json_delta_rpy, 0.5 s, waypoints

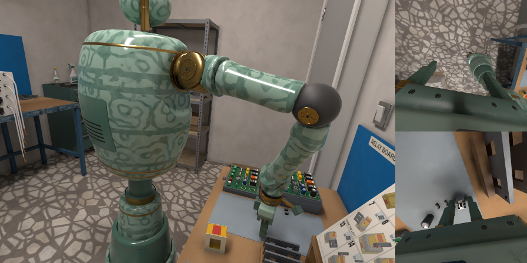R 161 -476 22, 1 -1 -100, -98 -19 -1, 30. L 365 436 439, 0 -1 -100, 0 -100 1, 110. Base. Camera -448 -634 554, 74 59 -32, 64 -77 7

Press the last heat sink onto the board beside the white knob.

{"right": {"position": {"x": 0.3, "y": -0.4, "z": -1.6}, "rotation": {"roll": -0.1, "pitch": -0.1, "yaw": 0.0}, "grip": 0.00}, "left": {"position": {"x": 0.3, "y": 0.3, "z": -0.2}}}
